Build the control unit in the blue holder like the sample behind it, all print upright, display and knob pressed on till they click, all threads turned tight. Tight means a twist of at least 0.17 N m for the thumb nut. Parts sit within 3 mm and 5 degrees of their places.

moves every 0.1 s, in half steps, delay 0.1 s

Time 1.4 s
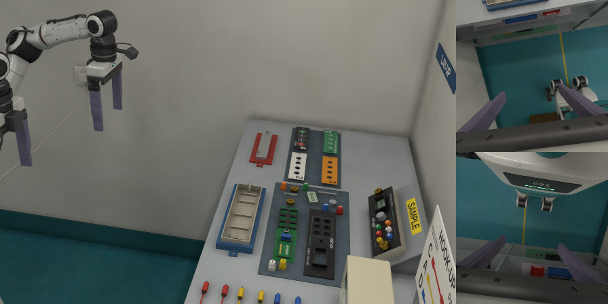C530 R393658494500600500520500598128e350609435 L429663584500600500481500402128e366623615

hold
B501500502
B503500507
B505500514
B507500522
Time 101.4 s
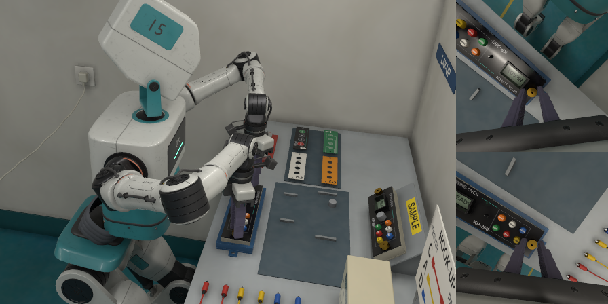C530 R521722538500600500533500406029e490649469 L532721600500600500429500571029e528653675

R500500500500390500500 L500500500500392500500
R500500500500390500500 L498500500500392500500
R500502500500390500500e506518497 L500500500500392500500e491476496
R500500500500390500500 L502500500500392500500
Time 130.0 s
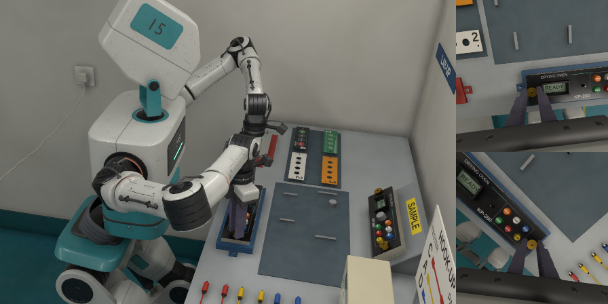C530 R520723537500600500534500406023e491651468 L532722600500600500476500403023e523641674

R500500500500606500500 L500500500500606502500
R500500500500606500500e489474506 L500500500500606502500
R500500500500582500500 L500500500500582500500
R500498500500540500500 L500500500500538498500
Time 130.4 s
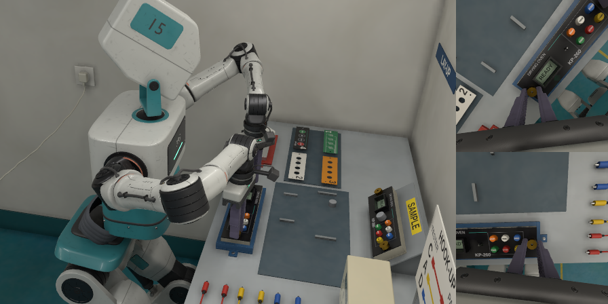C530 R520723537500600500456500410024e489647469 L532722600499600500413500451023e525647675

L500502500500510500500
hold
hold
hold
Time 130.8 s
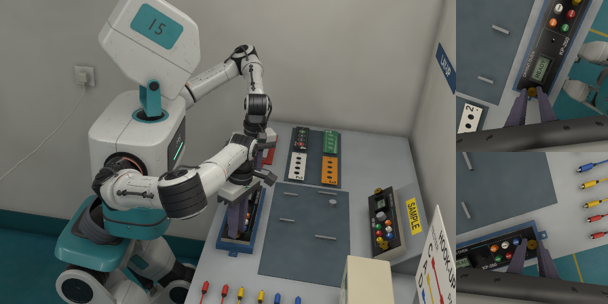C530 R520723538500600501441500419024e489645470 L532722600500600500406500466023e526648675

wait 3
R500498500498500498504 L500500500500500500505
hold
R500498500500500500500
hold
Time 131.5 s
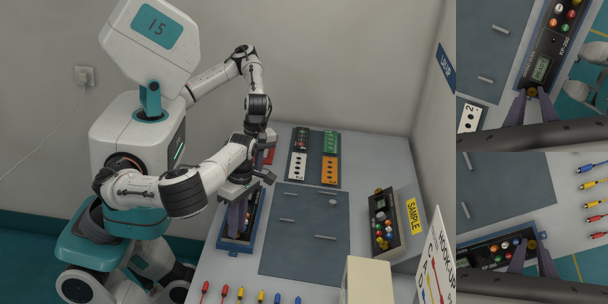C530 R520723537500600500441500419024e489645470 L532722600500600500406500466028e526648675

L500502500
R500502500 L500506500
R500502500500500500489 L500506500500500500489
R500502500
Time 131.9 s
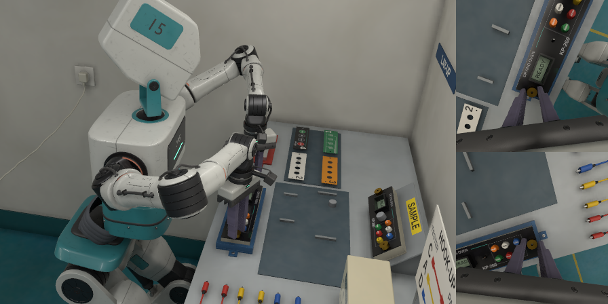C530 R521723537500600500441500419028e489645470 L532723600500600500406500466028e526648675

hold
hold
hold
hold
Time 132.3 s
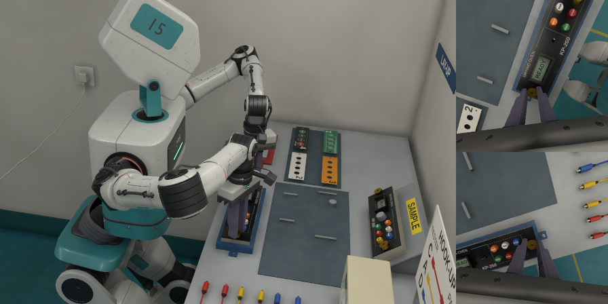C530 R520723537500600500441500419024e489645470 L532723600500600500406500466022e526649675

R500500500500512500492 L500500500500512500500
R500500500500534500500 L500500500500534500494e500500500
R500500500500552500500 L500500500500550500500
R500500500500556500500 L500500500500554500500
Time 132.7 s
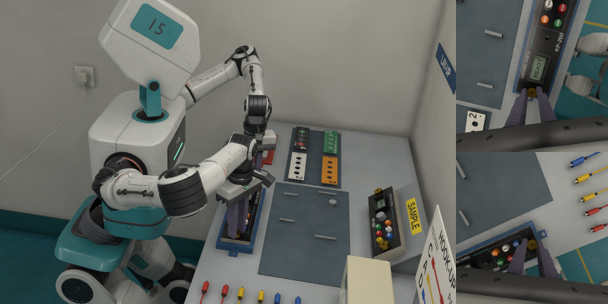C530 R520723537500600500429500430023e489645470 L532723600500600500401500483022e526649675

R500500500500556500500 L500500500500554500500
R500500500500558500500 L500500500500554500500
R500500500500546500500 L500500500500542500500
L500500500500522500500e498496500
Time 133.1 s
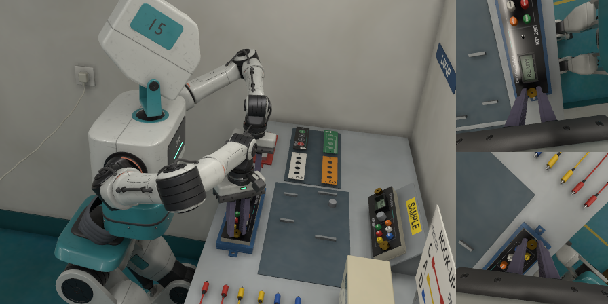C530 R520723537500600500406500465024e488643471 L532723600500600500403500523022e527651675

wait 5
R500502500
hold
hold
R500502500500524500500 L500500500500522500500
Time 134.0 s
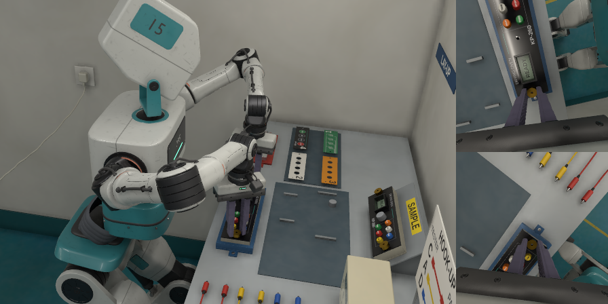C530 R520723537500600500405500469023e488642471 L532723600500600500404500528022e527651675

R500502500500544500500 L500500500500542500500
R500502500500532500500 L500500500500534500500
R500502500500510500504e496492503
hold
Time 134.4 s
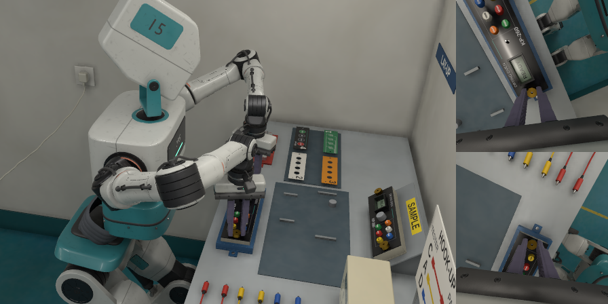C530 R520723537500600500401500490022e488641472 L532723600500600500411500546022e528652675

hold
hold
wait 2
R500502500500522500500 L500500500500524500500
R500502500500542500500 L500500500500544500500
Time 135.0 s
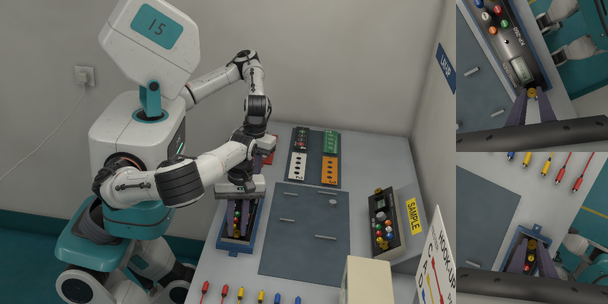C530 R520723537500600500400500492022e487640472 L532723600500600500413500549022e528653675

R500502500500534500500 L500500500500534500500
hold
hold
R502500500500502500510 L500500500500502500510
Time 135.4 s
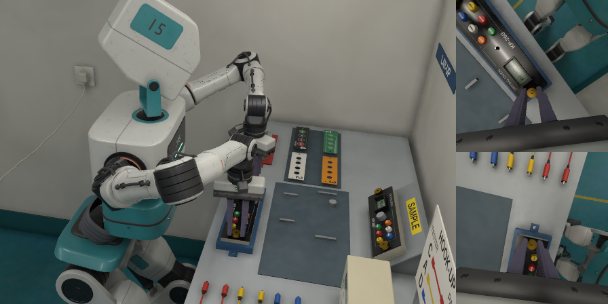C530 R520723537500600500401500510023e487639472 L532723600500600500423500564023e528654675

R502500500500502500503 L500500500500502500504
R502498500 L500498500
R500482500 L500480500
R499460496 L506464499
R496438476 L537468493e500486490
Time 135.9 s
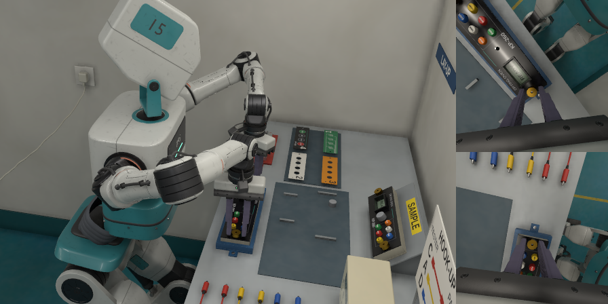C530 R521721537500600500401500511026e486639472 L532721600500600500424500564033e528653675

R491428453500500500534 L573478489500500502512e508494478
R487442421 L597490484e515504471
R483466395 L607498484500502500500e520510464
R478480382 L611500482500502498500e522512455
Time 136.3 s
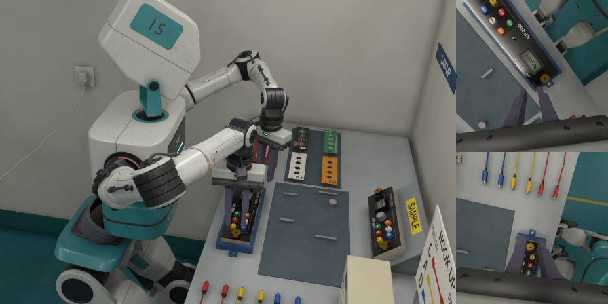C530 R519708527500600500401500511038e476638465 L546716598499600500424499564028e530652671

R478484382 L611502482e521512449
R480484390 L611502484e522514441
R482486404 L611502484e520512433
R487490431 L609504484500502498500e516512424
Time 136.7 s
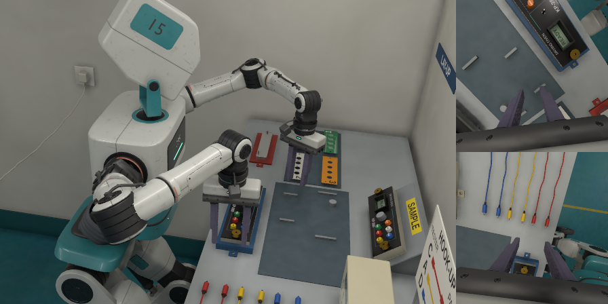C530 R514703502500600501401500511060e459650453 L570715594499600500424499565039e534655659

R492496457 L605506485
R498498478 L587524486
L563544490
L538546495
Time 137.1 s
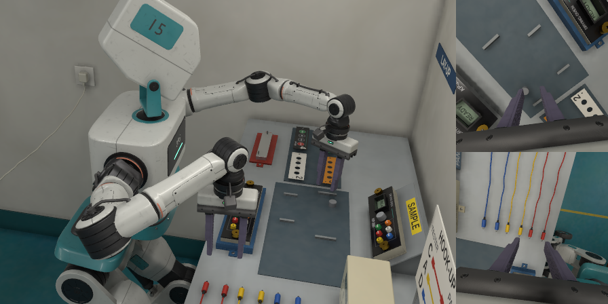C530 R512702492500600500401500511060e453655450 L592718591498600500425499566039e538659641

L516536497
L504520499
hold
hold
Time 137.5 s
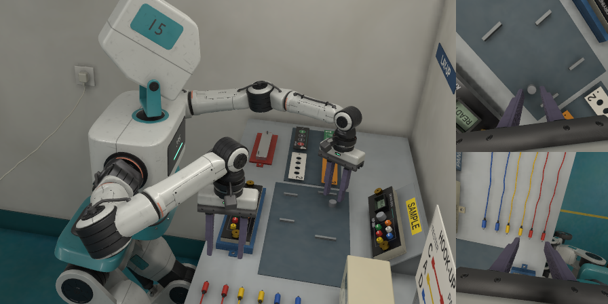C530 R512702491500600500401500511060e453655450 L597725590499600500425499566039e539664637

hold
L502510498
L502522500
L500528500
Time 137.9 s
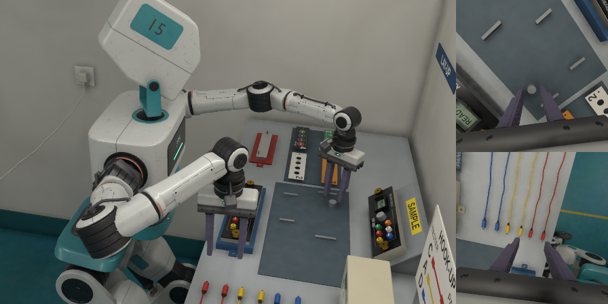C530 R512702491500600500401500511060e453655450 L597726590500600500425500566039e539665637

L500526500
L500514500
L500504500
hold
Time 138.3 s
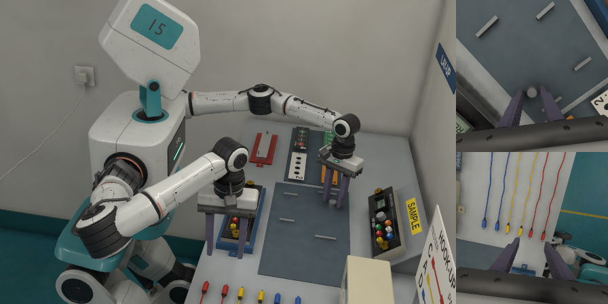C530 R512702491500600500401500511060e453655450 L597731590500600500425500566039e539667638

L500500500500500498475
hold
L500500500
hold
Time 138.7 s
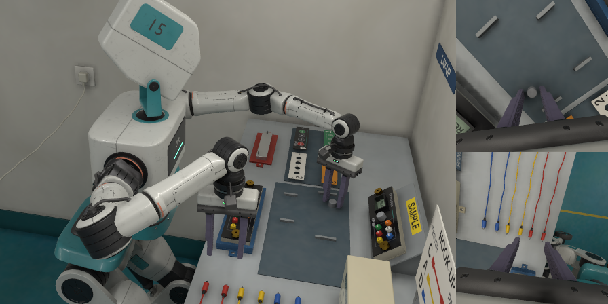C530 R512702491500600500401500511060e453655450 L597731590501600500425501566039e539667639

hold
hold
L500496500
L500478500
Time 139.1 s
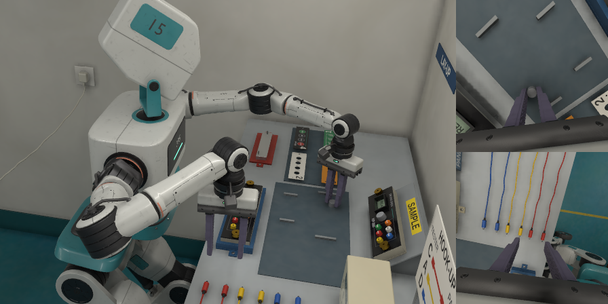C530 R512702491500600500401500511060e453655450 L597731590501600500425501566023e539667639

L498456498e496472491
L485436495
L465426488
L435446477
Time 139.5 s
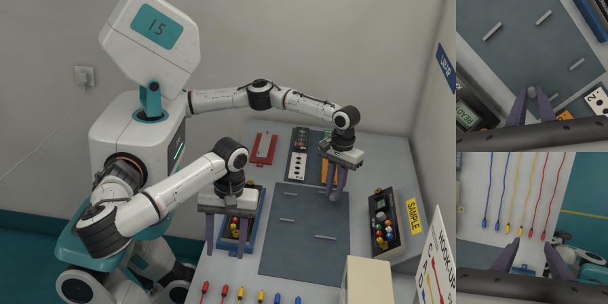C530 R512702491500600500401500511060e453655450 L596723590501600500425501566023e538662638

L409478470500500502500
L396496466e493478538
L394500465e493478526
L392500463e493484518
